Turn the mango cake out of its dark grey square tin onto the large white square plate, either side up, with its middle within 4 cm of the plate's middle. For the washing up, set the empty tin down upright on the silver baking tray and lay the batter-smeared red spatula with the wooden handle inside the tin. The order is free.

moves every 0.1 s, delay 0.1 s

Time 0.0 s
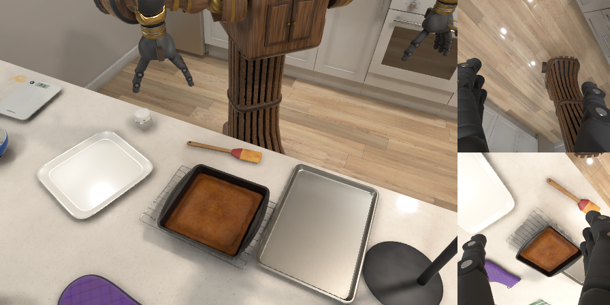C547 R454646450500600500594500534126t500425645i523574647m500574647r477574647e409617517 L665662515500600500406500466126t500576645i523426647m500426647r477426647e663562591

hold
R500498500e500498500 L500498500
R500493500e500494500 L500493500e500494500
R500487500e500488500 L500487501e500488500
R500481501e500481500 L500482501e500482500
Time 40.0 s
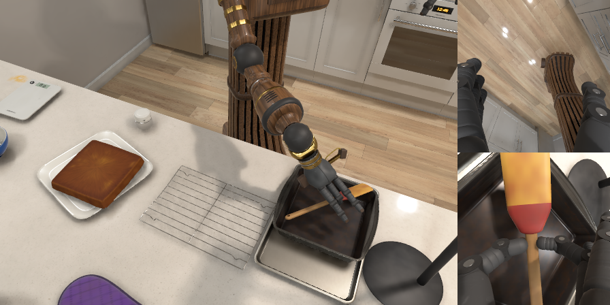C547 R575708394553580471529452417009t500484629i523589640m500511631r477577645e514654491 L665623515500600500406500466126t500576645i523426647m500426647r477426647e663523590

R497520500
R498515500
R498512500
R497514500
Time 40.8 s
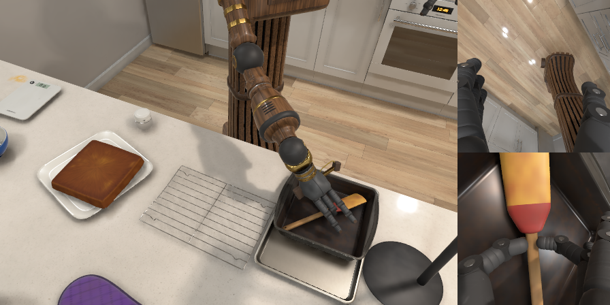C547 R573719394553580471529452417009t500484629i523589640m500511632r477577645e514651489 L665623515500600500406500466126t500576645i523426647m500426647r477426647e663523590

hold
hold
hold
Rm500479483
R501499501
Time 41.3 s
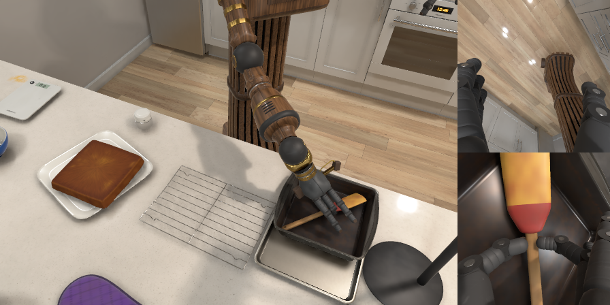C547 R573719394553580471529452417009t500484629i523589640m500511632r477577645e514651489 L665623515500600500406500466126t500576645i523426647m500426647r477426647e663523590

hold
hold
hold
Rt500506497m500488493
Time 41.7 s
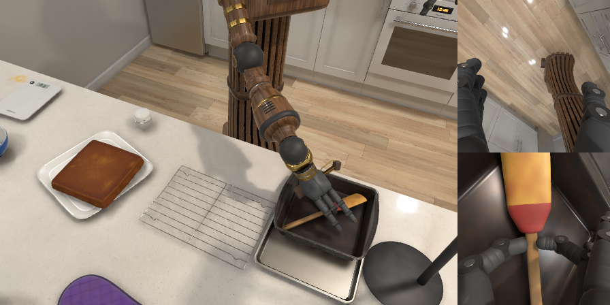C547 R573719394553580471529452417009t500484630i523589640m500510631r477577645e514651489 L665623515500600500406500466126t500576645i523426647m500426647r477426647e663523590

Rt500500499m500499500
Rt500498500m500501500
Rt500497500m500503500
Rt500496500m500505500
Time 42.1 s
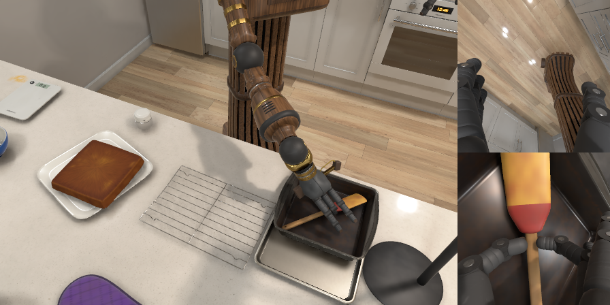C547 R574719394553580471529452417010t500483629i523589640m500511631r477577645e514651489 L665623515500600500406500466126t500576645i523426647m500426647r477426647e663523590

Rt500491500i500505496m500511500r500509495
Rt500485499i500509493m500518499r500514492
Rt500483505i500507494m500523507r500514492
Rt500485507i500507495r500516489
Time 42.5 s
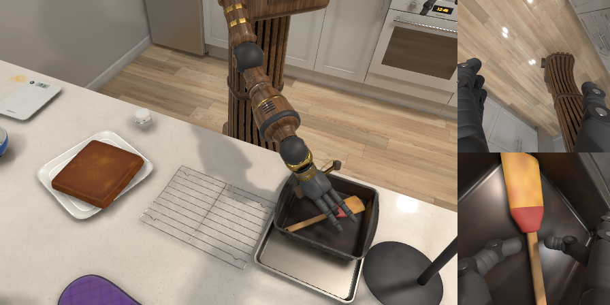C547 R574719394553580471529452417033t500473629i523591638m500523631r477586640e514651489 L665623515500600500406500466126t500576645i523426647m500426647r477426647e663523590

Ri500511491r500512491
Rt500493504r500510493
Rt500493503i500507494
Ri500503497
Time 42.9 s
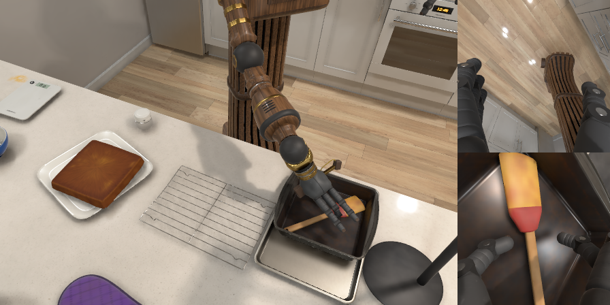C547 R574718394553580471529451417055t500465635i523601631m500538638r477601630e514651489 L665623516500600500406500466126t500576645i523426647m500426647r477426647e663523590

Rt500493501
Rt500493500
R499503501t500493499i500503497
R499502501
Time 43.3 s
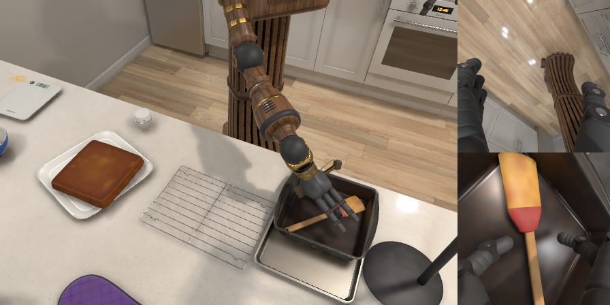C547 R574718394553580471529452417056t500464635i523600632m500538639r477602630e514651488 L665623515500600500406500466126t500576645i523426647m500426647r477426647e663523590

R499501501t500493500r500500499
R499500501
R500499501r500501499
R499492502r500504496
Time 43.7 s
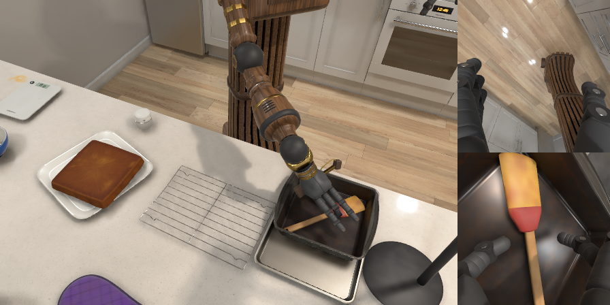C547 R573718394553580471529452417060t500460634i523600631m500538639r477600632e514651489 L665623515500600500406500466126t500576645i523426647m500426647r477426647e663523590

R496481503t500498501r500504496
R492470504t500501502
R488464506t500502502r500504497
R485462508
